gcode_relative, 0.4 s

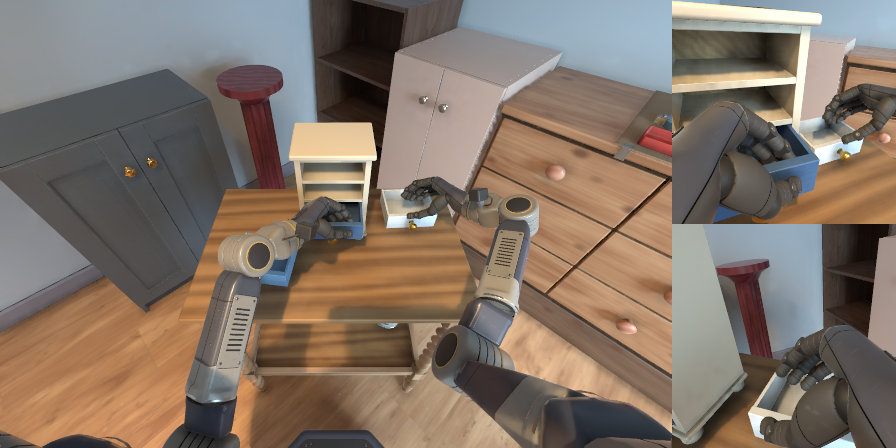R 637 -183 835, 12 75 -65, 96 8 27, 42, tips 14 18 125, 21 75 125, 4 75 125, -12 76 122, -28 77 110. L 527 -26 875, 17 -72 -67, -95 6 -31, 7, tips 15 -34 124, 21 -58 125, 4 -54 125, -12 -51 121, -27 -54 110. Base. Head 0 48. Camera 113 -1 1349, 67 0 -75, 0 -100 0

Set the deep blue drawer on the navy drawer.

T1 G91 G1 X0.0 Y0.0 Z0.0 A0.0 B0.0 C0.0 S41.8
T2 G91 G1 X4.6 Y-0.7 Z0.4 A0.0 B0.0 C0.0 S0.0
